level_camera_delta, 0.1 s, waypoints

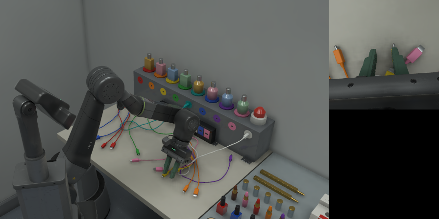R 42 1042 1114, -29 91 -31, -74 -1 67, 27. Base. Camera 1068, 1 55 83, 100 -2 0

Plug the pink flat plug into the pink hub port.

R500497501500477499499 B500500500
